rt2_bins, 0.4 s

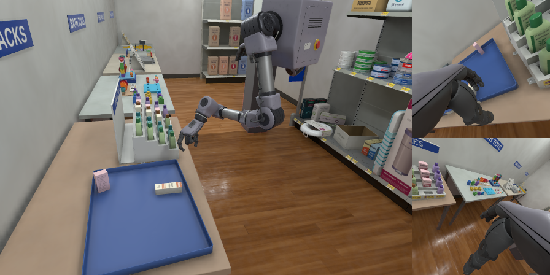R 433 -249 468, 0 0 -100, 100 0 0, 96, tips 15 -12 123, 26 105 124, 5 106 125, -16 106 122, -40 102 103. L 260 377 142, -7 2 -100, -21 -98 -1, 59, tips 15 -9 124, 24 -84 125, 5 -83 125, -11 -40 66, -27 -37 60. Base. Camera -573 1117 742, 62 -64 -44, -71 -71 3

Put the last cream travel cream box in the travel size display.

0 128 128 128 128 128 128 0 128 128 128 128 128 128 128 128 128 128 128 128 128 128 128 86 156 115 124 105 211 98 128 128 128 128 128 128 128 128 128 128 128 128 128 128 128 128 128 128
